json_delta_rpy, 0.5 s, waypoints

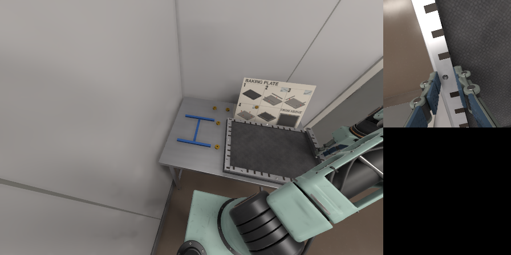R 446 -470 94, -1 0 -100, 0 100 0, 26. Base. Head 12 52. Camera -5 150 715, 60 13 -79, 21 -98 0

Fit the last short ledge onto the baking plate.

{"arm": {"position": {"x": 0.3, "y": 0.3, "z": -19.3}, "rotation": {"roll": -0.5, "pitch": -0.3, "yaw": 0.2}, "grip": 0.01}, "base": {"forward": 0.1, "left": 0.3, "turn_left": 0.0}, "head": {"pan": -0.7, "tilt": -0.5}}
